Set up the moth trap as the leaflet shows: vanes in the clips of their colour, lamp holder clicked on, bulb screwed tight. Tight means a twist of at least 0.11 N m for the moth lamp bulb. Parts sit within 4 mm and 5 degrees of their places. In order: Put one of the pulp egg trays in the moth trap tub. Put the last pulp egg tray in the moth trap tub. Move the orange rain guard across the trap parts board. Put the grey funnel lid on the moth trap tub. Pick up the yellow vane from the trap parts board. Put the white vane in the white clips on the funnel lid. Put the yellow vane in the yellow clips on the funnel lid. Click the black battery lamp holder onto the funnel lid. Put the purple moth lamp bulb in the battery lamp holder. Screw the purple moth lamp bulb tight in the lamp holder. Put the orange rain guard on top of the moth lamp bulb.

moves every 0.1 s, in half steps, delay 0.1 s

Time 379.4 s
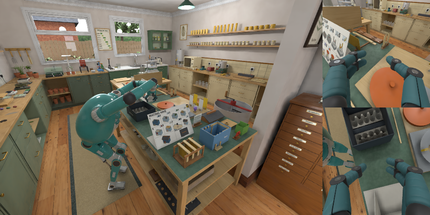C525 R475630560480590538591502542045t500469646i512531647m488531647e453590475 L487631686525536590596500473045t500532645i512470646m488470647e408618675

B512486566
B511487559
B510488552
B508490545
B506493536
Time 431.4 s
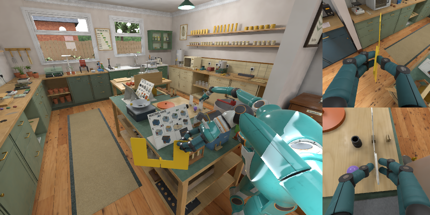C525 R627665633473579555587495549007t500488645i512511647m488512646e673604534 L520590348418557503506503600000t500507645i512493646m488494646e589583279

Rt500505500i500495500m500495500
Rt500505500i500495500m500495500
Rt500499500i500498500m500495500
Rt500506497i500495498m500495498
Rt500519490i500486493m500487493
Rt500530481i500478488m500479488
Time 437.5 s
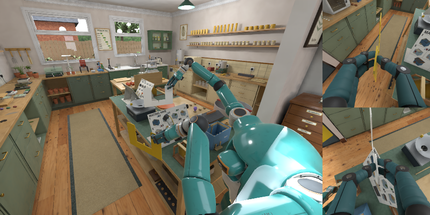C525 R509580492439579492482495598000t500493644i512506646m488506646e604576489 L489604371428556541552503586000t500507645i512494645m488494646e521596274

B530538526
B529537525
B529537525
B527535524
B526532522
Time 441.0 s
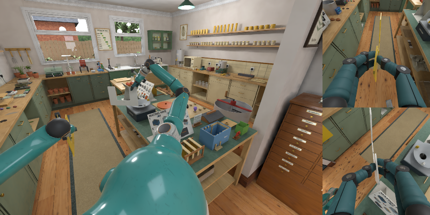C525 R448580496442579521528495596000t500493644i512506646m488506646e535576451 L375604397455556569585503553000t500507645i512494645m488494646e359596303

B566501439
B563501441
B559501444
B555501448
B550501453
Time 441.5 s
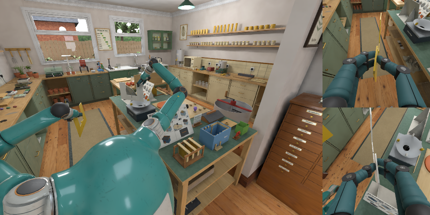C525 R458580518448579533549495587000t500493644i512506646m488506646e533576455 L365604438471557577594503533000t500507645i512494645m488494646e329596349

B545502458
B539502463
B534501469
B527501475
B520501481
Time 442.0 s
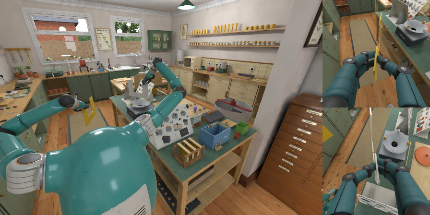C525 R467580531454579540561495579000t500493644i512506646m488506646e532576458 L363604465483557581598503519000t500507645i512494645m488494646e316596379

R503498496 B514501487
B507501493
hold
Ri500473483
hold
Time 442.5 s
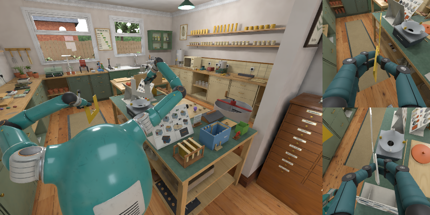C525 R470580534455579542564495577000t500493644i512506646m488506646e532576458 L364604471485556581599503516000t500507645i512494645m488494646e314596385

hold
hold
hold
hold
hold
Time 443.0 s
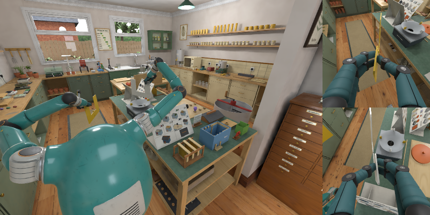C525 R470580534455579542563495577000t500493644i512506646m488506646e532576458 L364604471485556581599503516000t500507645i512494645m488494646e314596385

L500500500 B503500497
B510501490
B521503480
B532504470
B542505460
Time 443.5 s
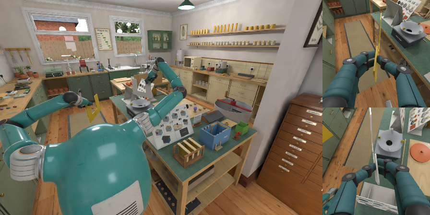C525 R474580536457579544567495574000t500493644i512506646m488506646e531576459 L365603478489556582599503511000t500507645i512494645m488494646e309596398

B550506453
B557506446
B562506442
B564506439
B566505437
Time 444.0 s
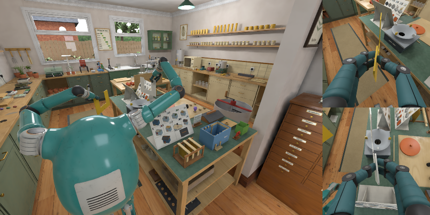C525 R487580549466579551580495560000t500493644i512506646m488506646e529576461 L369604513505556582600503492000t500507645i512494645m488494646e299596447

B567505436
B565506438
B561506442
B555505447
B549505453
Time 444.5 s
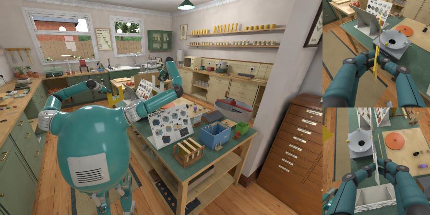C525 R506580560479579558592495540000t500493644i512506646m488506646e527576464 L383604552524557579595503469000t500507645i512494645m488494646e301596502

B541504461
B531504470
B521503479
B510502489
hold
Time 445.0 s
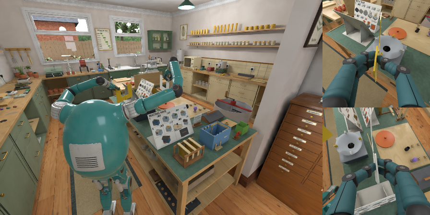C525 R518580563486579560596495529000t500493644i512506646m488506646e527576466 L395604571533557575591503458000t500507645i512494645m488494646e305596527

hold
hold
hold
hold
hold
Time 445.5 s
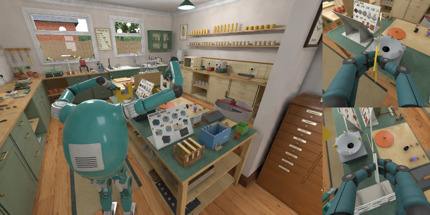C525 R518580562486579560596495529000t500493644i512506646m488506646e527576465 L395604570533556576591503458000t500507645i512494645m488494646e305596526

hold
hold
hold
R496502501t500528483m500475485
R474510510502496500500
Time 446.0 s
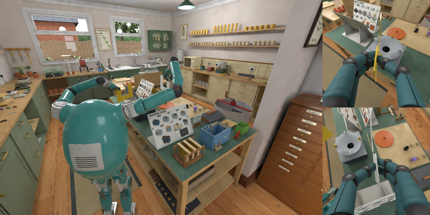C525 R518580563486579560596495529000t500493644i512506646m488506646e527576465 L395604570533556576591503458000t500507645i512494645m488494646e305596527

R449518518502492500500 Lt500472483i500527482m500526485
R425528529502490498500
R411532537502490498500
R406534542502488500500
R408536544502488500500
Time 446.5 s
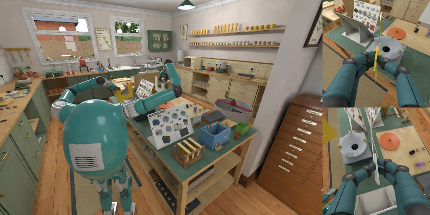C525 R500587570482578560593494536000t500493645i512506646m488506646e526578473 L395604570533556576591503458000t500507645i512494645m488494646e305596527

R408538544502490500500
R412540547504490501500
R414544547504490501500
R414548547502490498500e477518559
R416550546502492498500
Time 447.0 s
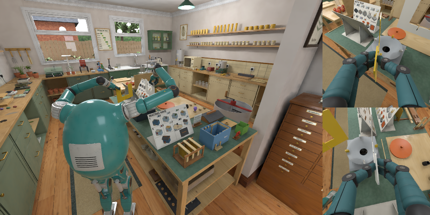C525 R478597581477577559590493544000t500493645i512506646m488506646e523583486 L395604570533556576591503458000t500507645i512494645m488494646e305596527

R418552544502492500500
R420560544502492500500
R426560543502494500500
R442550533502496500500
R460534522502496500500
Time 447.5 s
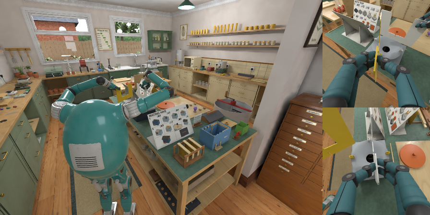C525 R456612593473577558586492550000t500493645i512506646m488506646e515590502 L395604570533556576591503458000t500507645i512494645m488494646e305596527

R478518509
R494506501
hold
hold
R502506498502500500500
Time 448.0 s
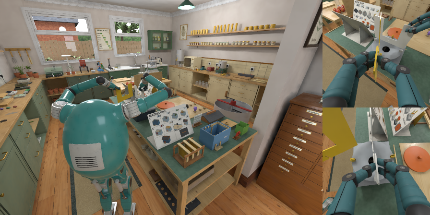C525 R451617596472576558585492552000t500493645i512506646m488506646e512593506 L395604570533556576591503458000t500507645i512494645m488494646e305596527

R503514494
R503518494502498502500
R502518498
R500518502500500500500
R498518502
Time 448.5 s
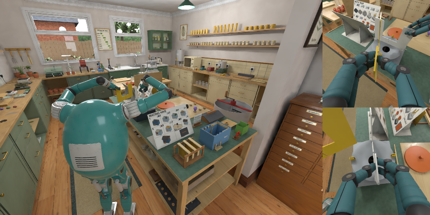C525 R451621596471576559585492552000t500493645i512506646m488506646e513595505 L395604570533556576591503458000t500507645i512494645m488494646e305596527

R498510502
hold
hold
hold
R500508500498500500500
R500518502498500498500
